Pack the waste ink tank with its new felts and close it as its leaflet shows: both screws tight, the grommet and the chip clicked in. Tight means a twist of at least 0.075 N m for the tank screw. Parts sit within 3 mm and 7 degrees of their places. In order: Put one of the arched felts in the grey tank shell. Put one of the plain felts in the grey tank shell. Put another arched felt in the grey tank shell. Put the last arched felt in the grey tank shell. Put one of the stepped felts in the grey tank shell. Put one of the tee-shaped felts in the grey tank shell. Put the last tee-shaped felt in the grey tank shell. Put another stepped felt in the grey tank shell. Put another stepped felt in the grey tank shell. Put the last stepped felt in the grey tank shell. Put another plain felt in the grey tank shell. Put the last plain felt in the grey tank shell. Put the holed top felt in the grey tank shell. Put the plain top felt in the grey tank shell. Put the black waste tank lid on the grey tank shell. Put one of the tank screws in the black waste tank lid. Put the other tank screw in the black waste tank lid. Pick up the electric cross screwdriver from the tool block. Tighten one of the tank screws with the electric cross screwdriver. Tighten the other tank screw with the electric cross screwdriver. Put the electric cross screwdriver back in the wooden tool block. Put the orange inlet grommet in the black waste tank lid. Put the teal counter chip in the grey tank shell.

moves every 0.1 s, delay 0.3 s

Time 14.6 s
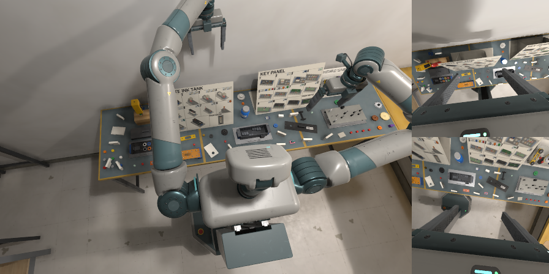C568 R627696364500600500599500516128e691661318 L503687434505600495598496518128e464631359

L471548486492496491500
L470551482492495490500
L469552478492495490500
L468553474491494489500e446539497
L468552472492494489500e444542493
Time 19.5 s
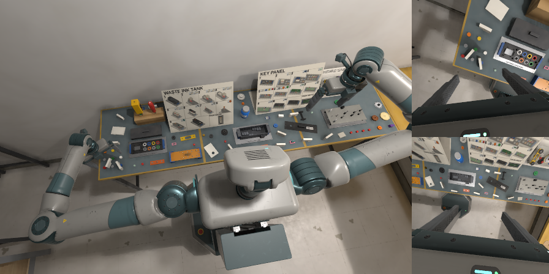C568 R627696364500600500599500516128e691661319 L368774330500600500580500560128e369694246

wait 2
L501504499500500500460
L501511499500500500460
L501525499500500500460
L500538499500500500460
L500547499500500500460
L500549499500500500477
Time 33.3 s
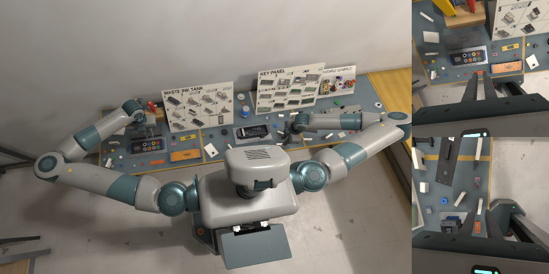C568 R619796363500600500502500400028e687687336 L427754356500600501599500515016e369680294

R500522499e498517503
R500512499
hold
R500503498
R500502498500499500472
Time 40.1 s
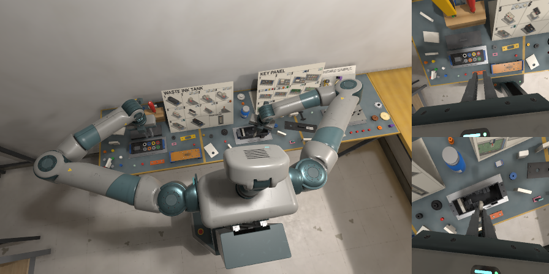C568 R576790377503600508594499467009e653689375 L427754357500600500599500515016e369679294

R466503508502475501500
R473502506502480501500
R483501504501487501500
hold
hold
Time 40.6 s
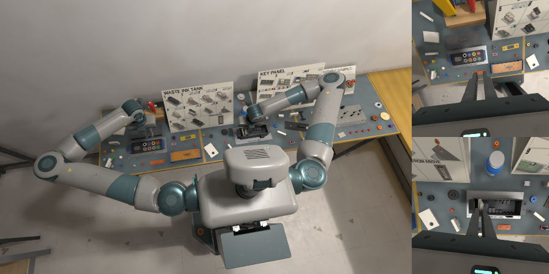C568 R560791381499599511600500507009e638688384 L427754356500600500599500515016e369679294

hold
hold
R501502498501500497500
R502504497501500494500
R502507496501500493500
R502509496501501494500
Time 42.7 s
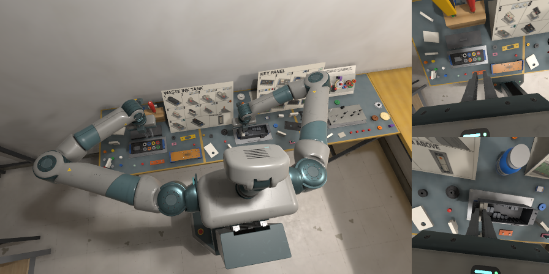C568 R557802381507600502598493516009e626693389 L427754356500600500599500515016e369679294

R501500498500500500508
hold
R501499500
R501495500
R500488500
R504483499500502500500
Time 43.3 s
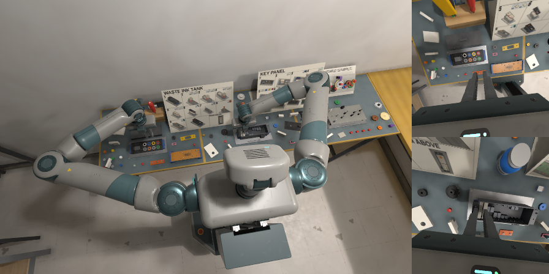C568 R557802381507600502598492516017e625693389 L427754356500600500599500515016e369679294

R512483498500506500500
R528487496500513500500
R548492493500522501500
R567496492500531502512e571499465
R580498490500538502500e582500453
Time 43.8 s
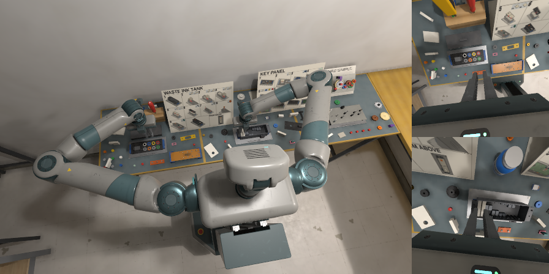C568 R558798381508600502599492512017e627690389 L426754356500600500599500515016e369679294

R587499490500541502500e586499442
R589499489500543502500e584498433
R589500489500543502500e581503423
R589500489501543501500e574509416
R589500489501543501500
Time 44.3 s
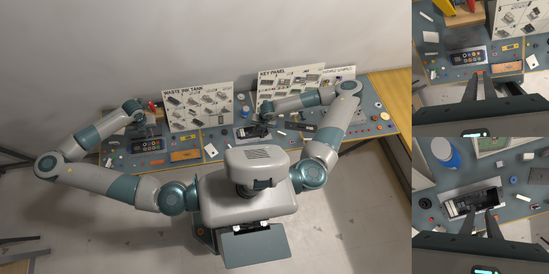C568 R586796379505600499595495468029e654690375 L427754356500600500599500515016e369680294

R590500489501543500500
R590499490502543501500
R589499490502543500500
R587499490502541500500
R583499490501540500500
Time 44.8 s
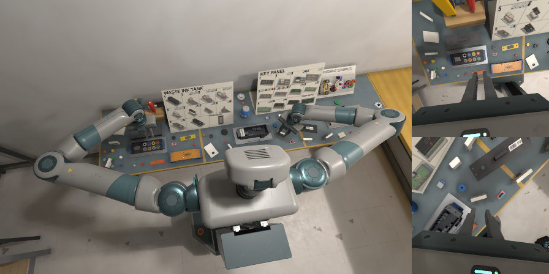C568 R622796375501600497560497420029e685692341 L427754356500600500599500515016e369679294

R571499492501534500500
R553499494501526499500
R533499496501516499500
R517499498501508499500
hold
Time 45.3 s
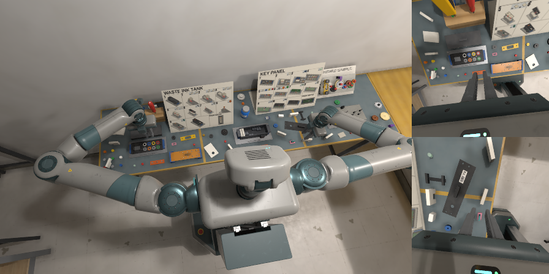C568 R654796372499600499509499400029e697692310 L427754356500600500599500515016e369679294

hold
hold
hold
R500507499
R500516499
R500526499
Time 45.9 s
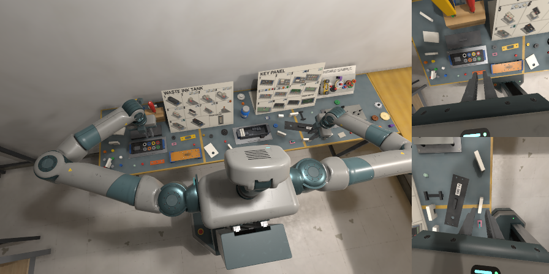C568 R661796371500600500499500400029e698691304 L427754356500600500599500515016e369679294

R500531499
R500528499
R499522499
R500512499
R499505499
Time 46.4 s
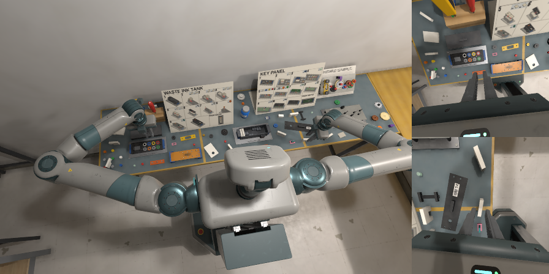C568 R661804371500600500499500400029e697692308 L427754356500600500599500515016e369679294

hold
hold
hold
R500499499500500500472
hold
hold
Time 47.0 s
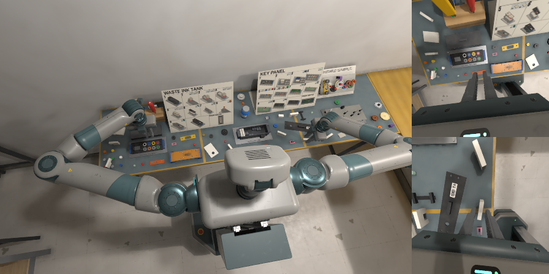C568 R661809371500600500499500400029e696693311 L427754356500600500599500515016e369679294

hold
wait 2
R499492499
R499482499
R497467500500499500500
R493456500500496499500
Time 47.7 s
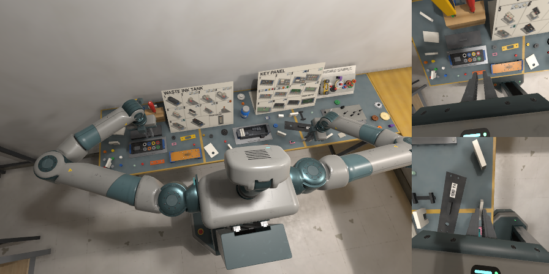C568 R661809371500600500499500400008e696693311 L427754356500600500599500515016e369679294

R478457501500486499500
R460465502500475498500
R439478505500462497500
R425487507501454496500e486501558
R417493509501449496500e479499572
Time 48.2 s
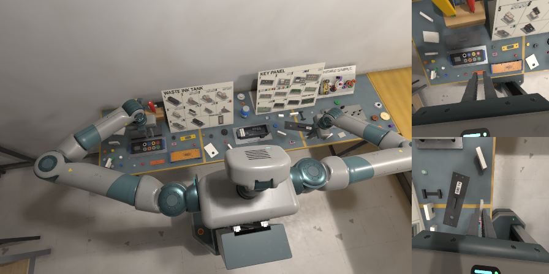C568 R659797372500600500503500400008e697691306 L427754356500600500599500515016e369679294

R414495509502447497500
R415495508502448498500
R418496507502450498500
R430497506502457499500e462500566
R442497505502464499500
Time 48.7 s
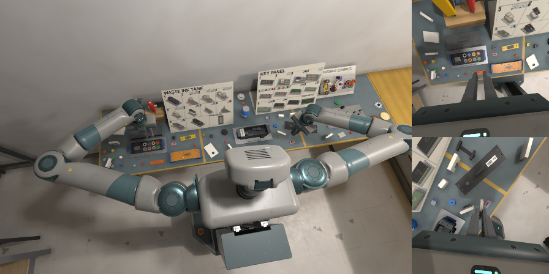C568 R631791375505600503560500420008e691691327 L427754357500600500599500515016e369679294

R451498504502470500500
R455498504502472500500
R455498504502473500500
R455498504502473500500
R456498504502474501500e467498534
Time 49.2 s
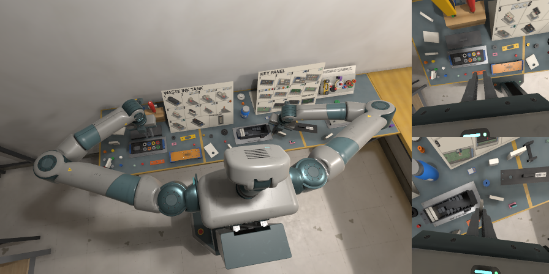C568 R603790378504600508594499466008e677692352 L427754357500600500599500515016e369679294

R458499503502476501500
R460500503501481501500
R460501503501486500500
R459503503500492500500
R460504503
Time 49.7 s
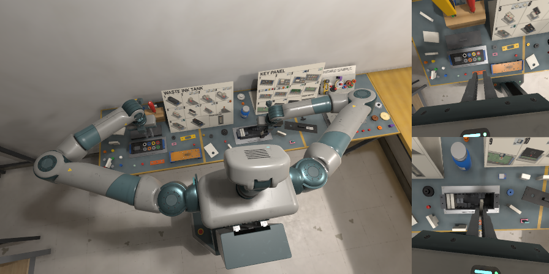C568 R585790379500599512600500503008e664692367 L427754356500600500599500515016e369679294

R464503503
R471502502501499501500
R481501501
hold
hold
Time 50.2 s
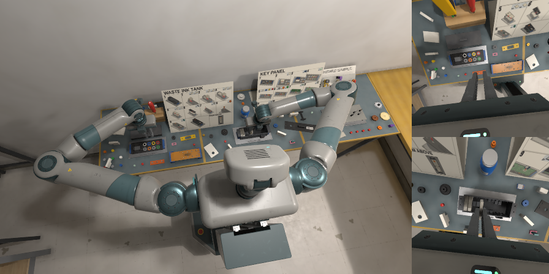C568 R569791381499599512599499515008e649694378 L427754356500600500599500515016e369679294

hold
hold
hold
hold
R501503498500501496500e489498507
R502506498500501493500e479500511
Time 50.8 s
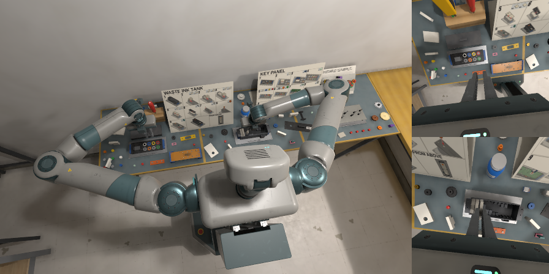C568 R564792381498599513599500516008e645695380 L427754356500600500599500515016e369679294

R502509497500501493500e479502511
R501510496
R501510496499500498500
R501510496497500499500
R502509499493500499500
R501509501489500498500
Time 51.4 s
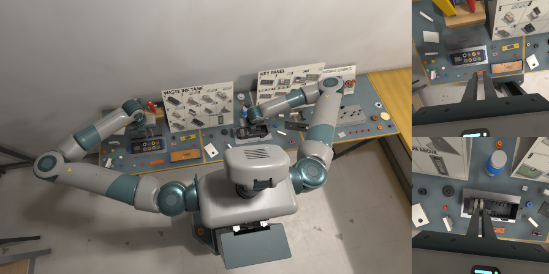C568 R564794381504599512599494515008e639695383 L427754356500600500599500515016e369679294

R501513501490500498500
R501516500493500499500
R501518499
R501517499
R501512499
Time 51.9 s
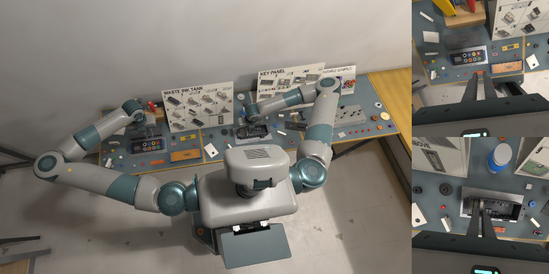C568 R564798381507600503599493515008e637697384 L427754356500600500599500515016e369679294

hold
hold
hold
hold
R501500499500500500510
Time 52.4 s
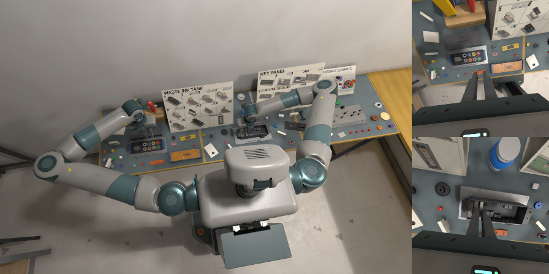C568 R564804381507600501599493516008e636701384 L427754356500600500599500515016e369679294

R501500499500500500508
R501498499
R500491499
R500483500
R505478502500503500500
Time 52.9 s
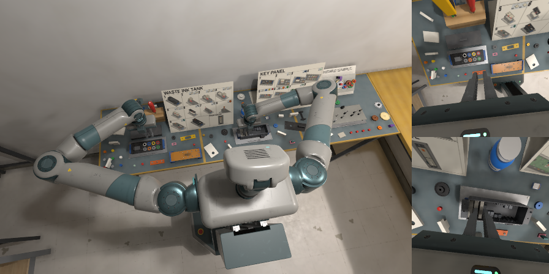C568 R564805381507600501598493516016e636701384 L427754356500600500599500515016e369679294

R514478505500508501500
R533483512500518501500e532485484
R551489520500527501512
R568495527500536502500
R577498531500542502500
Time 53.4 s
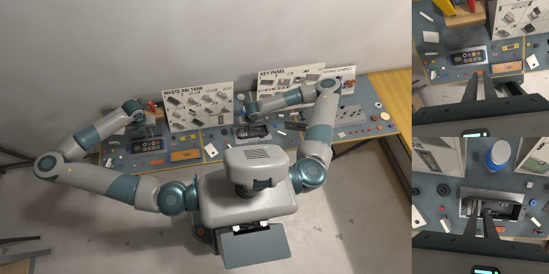C568 R566798382507600500599493511016e639697384 L426754356500600500599500515016e369679294

R582499533501545502500
R583499533501546501500e552496454
R584499533502546501500e544494457
R583499534502546501500
R583499535502546501500
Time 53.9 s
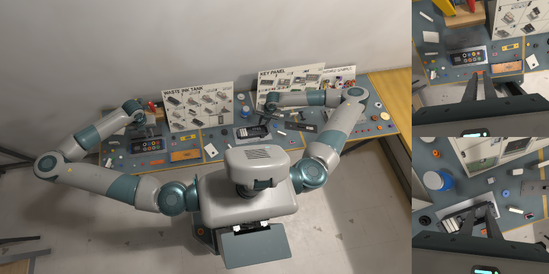C568 R593796394504600497592496460028e661694369 L427754356500600500599500515016e369679294

R583499534502545501500
R580499533502543500500
R574499530502540500500
R559499524502532499500e507498490
R542499517502523499500
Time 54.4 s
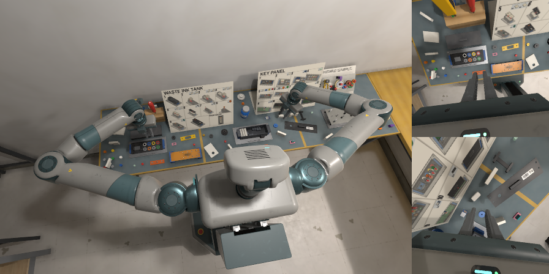C568 R626796408500600498550498413028e677693353 L427754356500600500599500515016e369680294

R523498510
R510499503501506499500
hold
R500499499
hold
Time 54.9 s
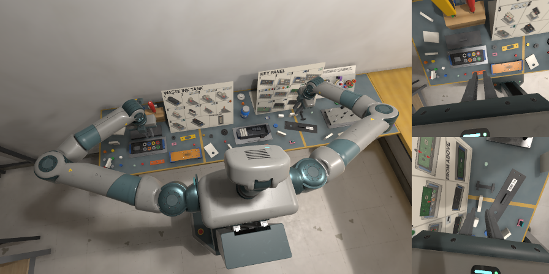C568 R646796417500600500515500401028e680693348 L427754356500600500599500515016e369680294

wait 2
R501506500
R502514500
R502525500500499501500
R501531500
R500529500
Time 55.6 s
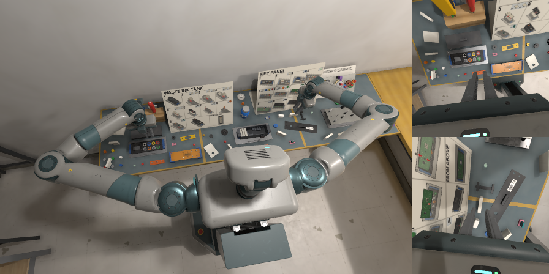C568 R646797417501600500514500401028e680693348 L427754356500600500599500515016e369680294

R500522499
R500512499
R500505499
hold
hold
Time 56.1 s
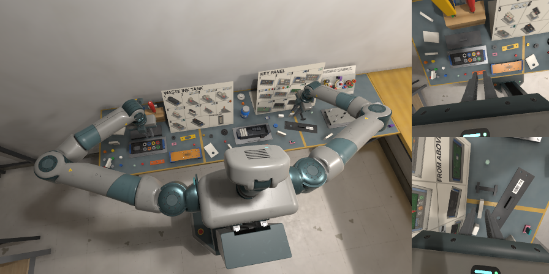C568 R647807417500600499515500401028e678697350 L427754357500600500599500515016e369680294

hold
R500499499500500499472
hold
hold
hold
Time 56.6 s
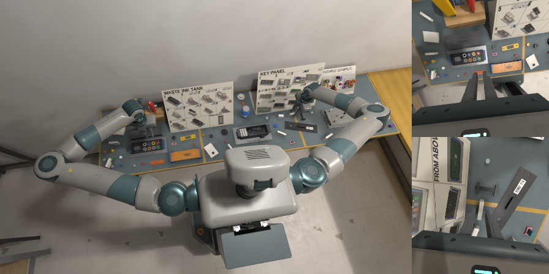C568 R647809417500600500515500401028e678698350 L427754356500600500599500515016e369680294

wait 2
R500491499
R499481499
R497465498500499500500
R492455496500496500500
R477455488500487499500e505483494
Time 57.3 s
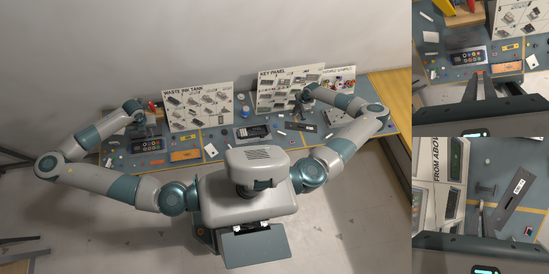C568 R647809417500600500515500401008e678698351 L427754356500600500599500515016e369680294

R459464480500476499500e501484500
R440476472501466498500
R429486467501459497500
R423490465501456497500
R424493465501456497500
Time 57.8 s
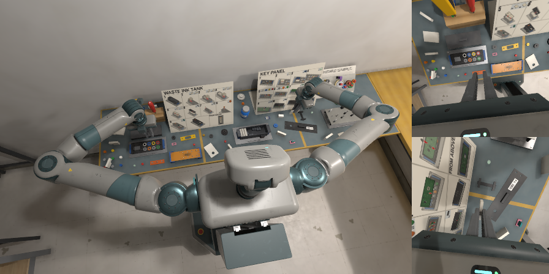C568 R641794415501600501526500403008e681692347 L427754356500600500599500515016e369679294

R435495469501462498500e480499526
R446497474501469499500e480497525
R453498478501473500500e479498524
R456498479501475500500
R457498480501476500500
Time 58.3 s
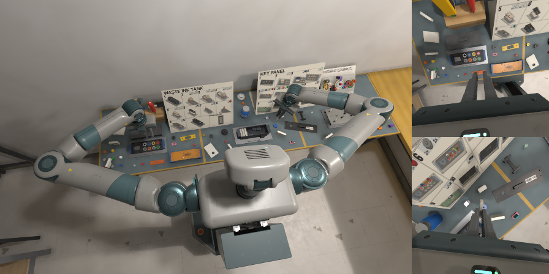C568 R613790402504600504574500433008e675691355 L427754356500600500599500515016e369679294

R459499481502477500500
R461499482502478500500
R463499483502478500500
R462500482501478500500
R459502481501477500500e471503525
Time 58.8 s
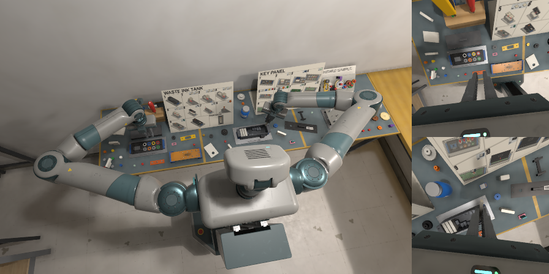C568 R595789394503600507593500463008e667690363 L427754356500600500599500515016e369679294

R459504481502477500500e467503526
R460504482502477500500
R465504484502480500500
R471503486501484501500
R482502490501490501500
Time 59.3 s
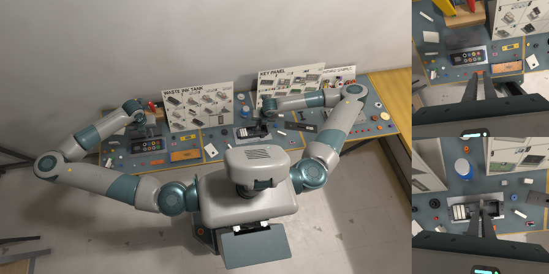C568 R579790387501599510600500494008e657692372 L427754356500600500599500515016e369679294

R491501494500494501500
hold
hold
R501499499500500500500
hold
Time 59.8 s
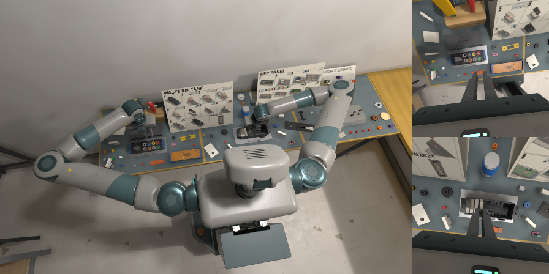C568 R568791382498599512599500515008e648693378 L427754356500600500599500515016e369679294

R501501499500501499500
R501506499500501498500
R501510497500501497500
R501512496
R501511496499500498500
R501510498497500499500
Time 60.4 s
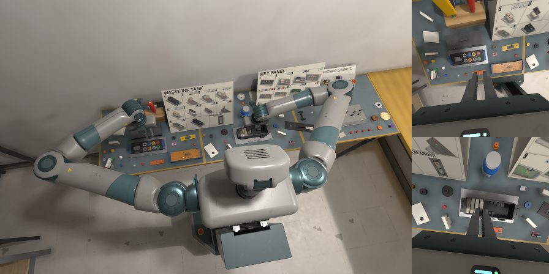C568 R568792382499599512599499515008e648694379 L427754356500600500599500515016e369679294

R501508499494500499500
R501508501490500499500
R501510501490500499500
R501514501
R501517500
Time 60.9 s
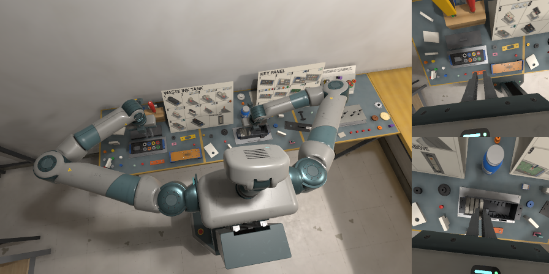C568 R568797381502600508599497515008e645696380 L427754356500600500599500515016e369679294

R501518499
R501515499
hold
hold
hold
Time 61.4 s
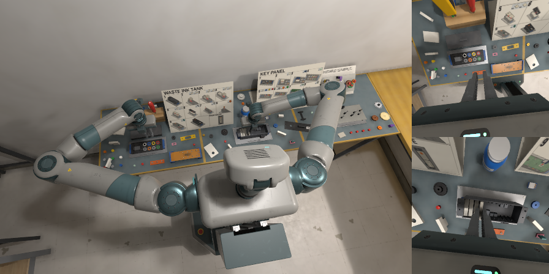C568 R568803382503600500599497515008e643699381 L427754356500600500599500515016e369679294

hold
R500500499500500500510 L494499503500498500512
R500500499500500500508 L485499507500495500500
L467498517500489500500
L451497525500484500500
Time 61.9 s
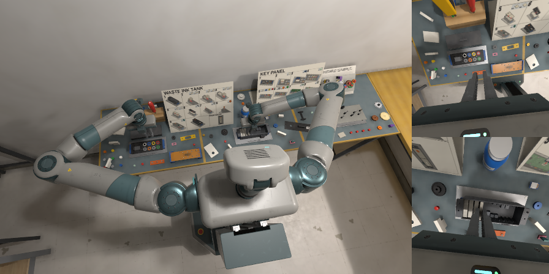C568 R568805382503600500599497515008e643700381 L427754356500600500599500515018e369679294

L436497533500479500500
R501498499 L428497537500477500500
R501492499e499492502 L423497539501475501500e501498506
R502484500 L422496539501475501500
R509470500 L425496537501476501500
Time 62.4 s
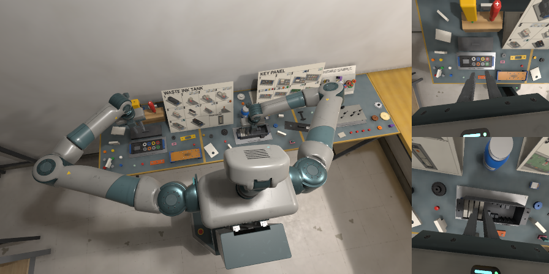C568 R568805382503600500599497515016e643700381 L410754365501600500594500533028e368680291

R519458500 L431496535501478501500
R533448501 L446497527501483502500
R546443501499500501500 L462497519501488502500
R555441501 L479497510501493502500
R558440502e557465451
